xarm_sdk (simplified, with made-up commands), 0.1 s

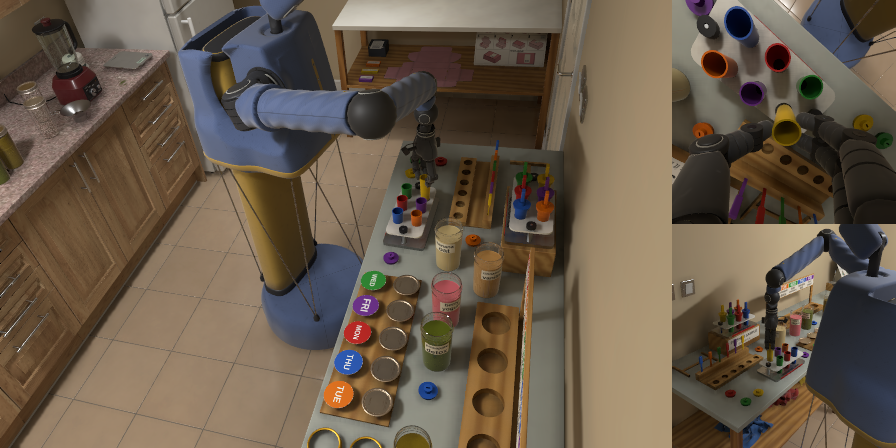R 554 34 157, -2 1 -100, -74 68 2, 27, tips 0 -25 176, 15 24 177, -15 26 178. Base. Camera 1188 -1380 1397, -44 59 -68, 86 50 -11
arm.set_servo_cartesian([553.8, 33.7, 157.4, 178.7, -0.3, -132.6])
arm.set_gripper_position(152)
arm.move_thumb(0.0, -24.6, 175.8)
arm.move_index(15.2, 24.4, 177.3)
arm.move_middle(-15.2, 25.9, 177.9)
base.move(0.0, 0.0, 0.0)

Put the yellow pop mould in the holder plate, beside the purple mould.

arm.set_servo_cartesian([553.9, 32.5, 153.3, 178.7, -0.3, -132.6])
arm.set_gripper_position(71)
arm.move_thumb(0.0, -12.7, 171.6)
arm.move_index(15.2, 15.2, 174.9)
arm.move_middle(-15.2, 15.3, 174.9)
